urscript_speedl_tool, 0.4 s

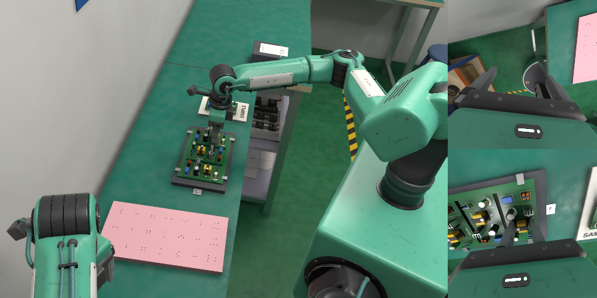R 71 879 1082, 0 100 0, 13 0 99, 33. L -160 691 386, 0 100 0, 49 0 87, 110. Camera 915, 7 65 76, 99 -11 0

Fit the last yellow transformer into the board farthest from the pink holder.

speedl(in_tool([0.002, -0.004, -0.018, 0.00, 0.00, 0.00]), a=5) # right
rq_move(182) # right
speedl(in_tool([0.000, 0.000, 0.000, 0.00, 0.00, 0.00]), a=5) # left
rq_move(0) # left
